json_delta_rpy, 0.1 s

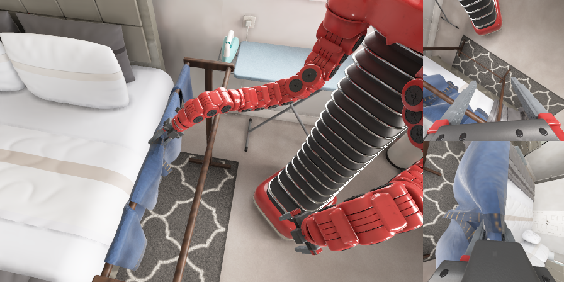R 803 -369 1090, 73 -24 -64, 48 -48 73, 31. L 633 214 1218, -2 -21 -98, 15 97 -21, 80. Camera 922 238 1958, -31 -47 -83, -83 55 0

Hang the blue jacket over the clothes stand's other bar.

{"right": {"position": {"x": -1.9, "y": 1.9, "z": 2.3}, "grip": 0.34}, "left": {"position": {"x": 0.0, "y": -0.1, "z": 0.0}}}
